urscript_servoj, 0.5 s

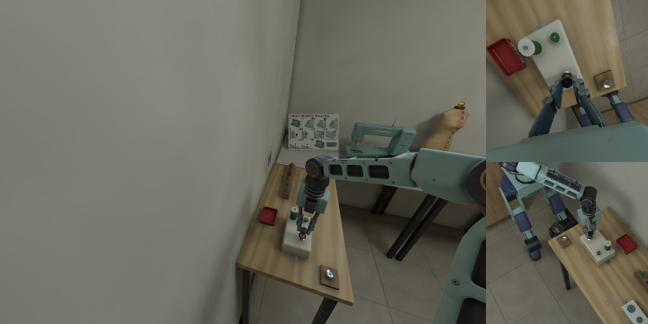R joints 32 47 61 100 -47 61 -126, 525 90 126, 1 0 -100, -15 -99 0, 23. Torso joints 283. Camera 5 164 703, 81 28 -52, 32 -95 0
servoj([0.5517, 0.8225, 1.0569, 1.7467, -0.8183, 1.0707, -2.2022])
rq_move(212)
set_torso([0.283])

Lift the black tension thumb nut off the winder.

servoj([0.5648, 0.8316, 1.0779, 1.7482, -0.8321, 1.0826, -2.2112])
rq_move(230)
